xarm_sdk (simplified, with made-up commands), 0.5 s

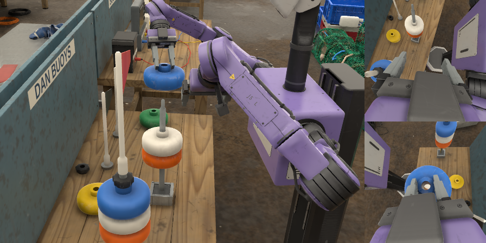R 427 -205 498, -6 74 -67, 100 8 0, 42. L 353 161 546, -2 -63 -78, -100 3 0, 94. Base. Camera 541 1134 1027, -12 -87 -48, -99 12 3
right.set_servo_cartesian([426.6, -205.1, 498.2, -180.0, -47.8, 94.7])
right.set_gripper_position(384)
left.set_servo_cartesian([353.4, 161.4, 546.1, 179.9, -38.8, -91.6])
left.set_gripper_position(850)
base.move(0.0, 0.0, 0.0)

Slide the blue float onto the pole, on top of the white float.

right.set_servo_cartesian([437.6, -124.1, 496.5, -180.3, -48.0, 100.5])
right.set_gripper_position(294)
left.set_servo_cartesian([353.4, 161.5, 546.4, 179.9, -38.9, -91.6])
